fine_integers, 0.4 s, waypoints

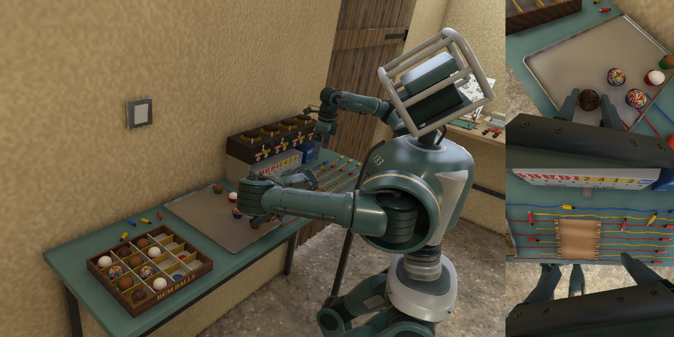R 357 -302 177, 0 -1 -100, 0 -100 1, 110. L 438 46 38, 61 28 -74, 43 -90 1, 40. Base. Camera 51 992 731, 36 -82 -45, -89 -45 10
35695,-30186,17729,31343,15,-61,11000,43838,4648,3786,-27311,-6186,-10508,3999,0,0,0

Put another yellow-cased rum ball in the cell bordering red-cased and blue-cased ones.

35694,-30186,17729,31343,15,-61,11000,44252,5466,6939,-27337,-6168,-10490,3810,3,-20,-3
